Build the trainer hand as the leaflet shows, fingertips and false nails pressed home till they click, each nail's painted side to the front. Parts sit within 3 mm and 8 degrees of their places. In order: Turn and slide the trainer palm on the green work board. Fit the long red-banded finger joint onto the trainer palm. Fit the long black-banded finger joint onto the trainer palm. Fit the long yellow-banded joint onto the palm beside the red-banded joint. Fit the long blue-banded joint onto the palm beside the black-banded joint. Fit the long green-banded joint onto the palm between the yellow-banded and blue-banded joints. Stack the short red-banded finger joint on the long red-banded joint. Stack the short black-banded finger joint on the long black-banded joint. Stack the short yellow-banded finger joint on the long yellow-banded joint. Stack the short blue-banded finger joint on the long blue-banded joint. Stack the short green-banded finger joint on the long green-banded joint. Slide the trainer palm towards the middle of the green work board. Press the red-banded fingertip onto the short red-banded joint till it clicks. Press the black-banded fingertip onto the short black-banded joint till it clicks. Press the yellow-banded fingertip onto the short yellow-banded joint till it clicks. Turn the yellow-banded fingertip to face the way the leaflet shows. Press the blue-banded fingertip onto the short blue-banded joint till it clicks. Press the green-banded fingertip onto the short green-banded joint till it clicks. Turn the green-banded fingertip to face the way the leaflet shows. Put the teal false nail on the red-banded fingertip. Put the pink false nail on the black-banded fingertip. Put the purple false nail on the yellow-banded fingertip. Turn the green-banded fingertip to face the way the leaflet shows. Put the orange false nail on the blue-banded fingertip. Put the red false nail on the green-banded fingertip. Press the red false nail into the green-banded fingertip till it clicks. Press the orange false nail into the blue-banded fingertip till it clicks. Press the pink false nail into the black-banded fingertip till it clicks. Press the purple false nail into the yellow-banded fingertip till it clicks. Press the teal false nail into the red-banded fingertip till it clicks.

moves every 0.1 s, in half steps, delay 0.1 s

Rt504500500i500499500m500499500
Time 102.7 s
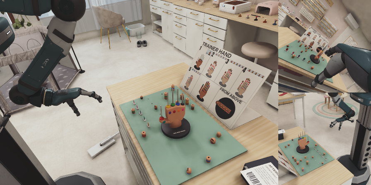C536 R429616397546588513587453514096t515488623i521606624m504606625e442520395

Rt503507501i500501499m500489500
Rt501517503i501500500
Rt499525503i500496501m500490500
Rt500525501i500494501
Rt501521500i500497501
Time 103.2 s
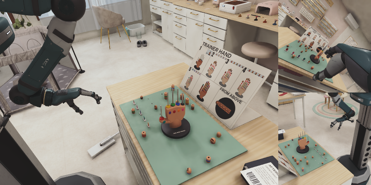C536 R429616397546588513587453514072t517511626i521601625m504595625e442520395

Rt502515498i500497500m500499500
Ri500496500
Ri500497500
Ri500496500
Ri500496500
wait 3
B505500496
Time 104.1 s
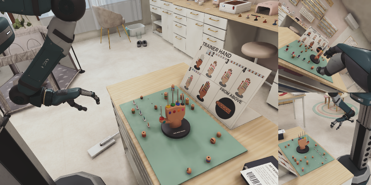C536 R429616397546588513587453514053t519526624i521593625m504594625e442520395

B517500487
B533499475
B547499465
B555498459
B555498459
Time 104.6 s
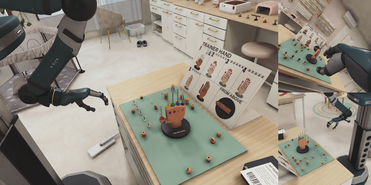C536 R445616393547588509588453507053t519526624i521593625m504594625e461520389

B549498463
B537499473
B521500485
hold
hold
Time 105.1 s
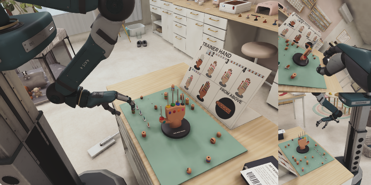C536 R466616385547588505588453498053t519526624i521593625m504594625e478520381

hold
hold
R506500501498500502500
R517492507495494508500
R531482513488488519500
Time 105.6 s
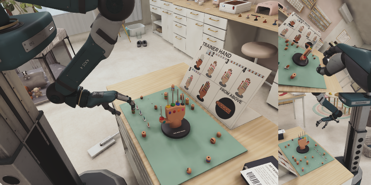C536 R465616385546589504589454499053t519526624i521593625m504594625e478517382

R556474521479480532500
R575466527474474543500
R587458532470468549500
R591452534469464553500
R594452536469460555500
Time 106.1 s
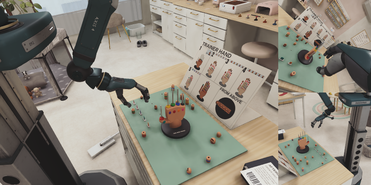C536 R482609391516598490596487526052t519526624i521593625m504594625e474472388

R596454536471460555500
R598456537473458555500
R598460537475458556500
R592470536481460554500
R581484533484464548500
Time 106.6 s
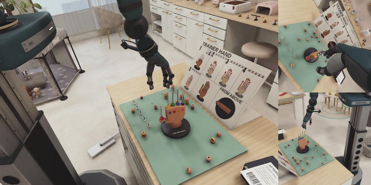C536 R505597399478591464573540555052t519526624i521593625m504594625e466457393

R564504524489472537500
R544520516492480527500
R523534508497488514500
R508538503499496506500
R502526500
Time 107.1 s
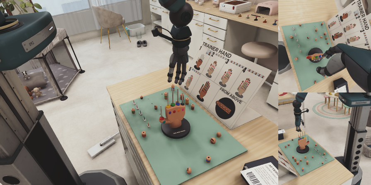C536 R517601403464580452548560564052t519526624i521593625m504594625e473473396

R500510500500500500500
hold
hold
hold
hold
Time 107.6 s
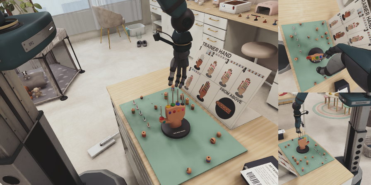C536 R518603404464580452548560564052t519526624i521593625m504594625e473474396

hold
R498518500
R496536500
R496550500
R500554500
R500550500
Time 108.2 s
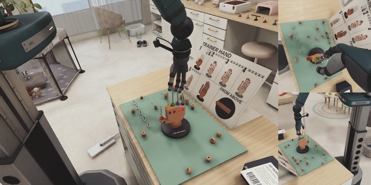C536 R517612404463580452548560564052t519526624i521593625m504594625e475481397

R500542500
R500524500
R500508500
hold
hold
